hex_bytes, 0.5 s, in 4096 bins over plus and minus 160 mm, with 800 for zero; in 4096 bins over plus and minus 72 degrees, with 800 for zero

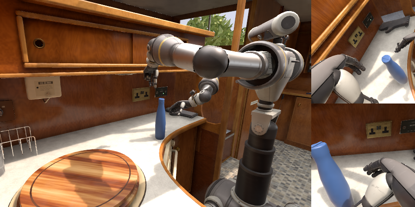R 120 307 996, -66 67 -34, -45 0 89, 81, tips 12 -10 103, 18 90 104, 3 89 105, -11 90 102, -23 87 86. L -7 131 870, 3 100 -1, 24 -2 -97, 62, tips 13 -2 104, 20 -77 105, 5 -77 105, -8 -34 56, -17 -33 50. Camera 1345, 1 25 97, 100 -4 0

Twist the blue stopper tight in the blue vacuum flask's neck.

done
